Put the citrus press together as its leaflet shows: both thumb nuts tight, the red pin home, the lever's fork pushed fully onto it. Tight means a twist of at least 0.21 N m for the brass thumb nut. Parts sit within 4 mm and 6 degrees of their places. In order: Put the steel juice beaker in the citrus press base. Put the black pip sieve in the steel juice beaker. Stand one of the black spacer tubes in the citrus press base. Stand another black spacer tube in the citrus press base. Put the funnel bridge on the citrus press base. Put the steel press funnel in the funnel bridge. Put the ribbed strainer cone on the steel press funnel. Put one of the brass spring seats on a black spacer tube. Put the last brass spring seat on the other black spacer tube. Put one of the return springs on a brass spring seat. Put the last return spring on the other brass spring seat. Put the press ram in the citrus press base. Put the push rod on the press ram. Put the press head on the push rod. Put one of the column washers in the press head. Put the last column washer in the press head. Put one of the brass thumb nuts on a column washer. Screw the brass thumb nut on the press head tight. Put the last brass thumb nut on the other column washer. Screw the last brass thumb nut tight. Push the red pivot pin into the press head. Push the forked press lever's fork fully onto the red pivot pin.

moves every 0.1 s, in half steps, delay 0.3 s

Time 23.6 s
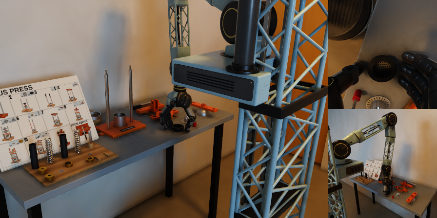C520 R519651613498600501409497542073t500451676i530546678m500547678r470547678e518466623

Rt500512500i500488500m500488500r500488500
Rt500499500i500488500m500501500r500488500
Ri500488500r500488500
Ri500488500r500488500
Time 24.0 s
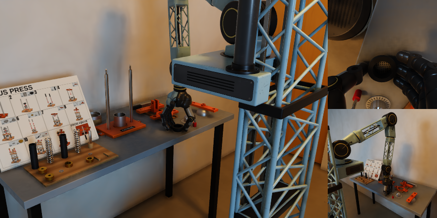C520 R519651613498600501409497542055t500460676i530534678m500538678r470534678e518466623

Rt500505499i500500499m500497499r500500499
Rt500512498i500501499m500494499r500501499
Rt500518496i500500498m500492499r500500498
Ri500496498m500492499r500496498
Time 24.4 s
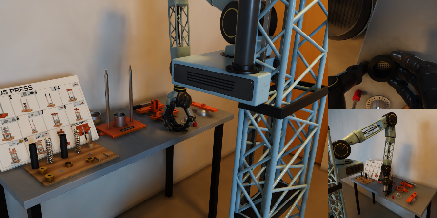C520 R519651613498600501409497542058t500458676i530522679m500539678r470521679e518466624

Ri500493498m500489498r500495498
Rt500513497i500492498
hold
Ri500493498
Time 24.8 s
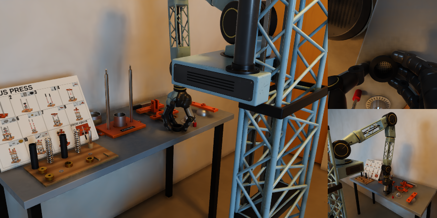C520 R519651613498600501409497542053t500463675i530525678m500539678r470523677e518466624

R500496500
R500474500
R500448500
R500422500
R501408498
R500400500
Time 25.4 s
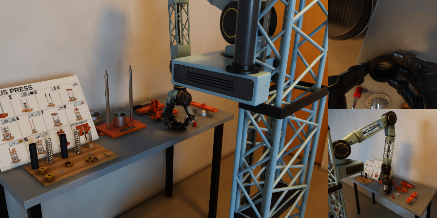C520 R519647614498600501409497542053t500463675i530525678m500539678r470523677e518464622

R500396500
R500396500
R500396500
R498396499
